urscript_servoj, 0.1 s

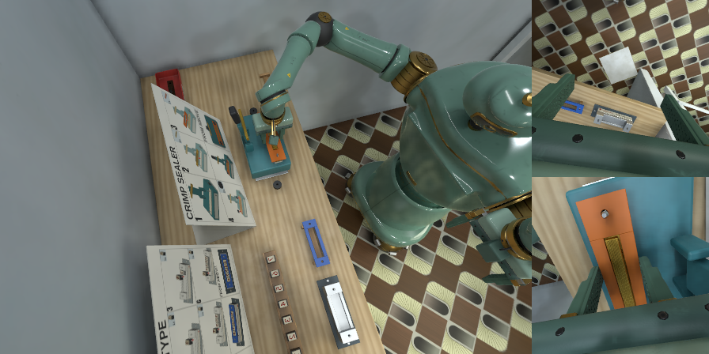R joints 132 47 -101 92 -115 113 -75, 610 -272 85, 0 -1 -100, 99 -14 0, 47. L joints 156 55 -78 119 -107 153 -167, 381 239 278, 0 0 -100, 0 100 0, 110. Torso joints 92. Base. Camera 794 144 876, -13 -35 -93, -92 39 -2
servoj([2.3049, 0.8224, -1.7623, 1.6123, -2.0038, 1.9745, -1.3052]) # right
rq_move(146) # right
servoj([2.7157, 0.9617, -1.3658, 2.0734, -1.8646, 2.6729, -2.9120]) # left
rq_move(0) # left
set_torso([0.092])
set_base([0.000, 0.000, 0.0000])

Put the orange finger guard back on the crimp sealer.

servoj([2.3017, 0.8210, -1.7626, 1.6100, -2.0041, 1.9717, -1.3048]) # right
rq_move(113) # right
servoj([2.7161, 0.9606, -1.3665, 2.0721, -1.8651, 2.6733, -2.9126]) # left
set_base([0.000, 0.000, -0.0002])
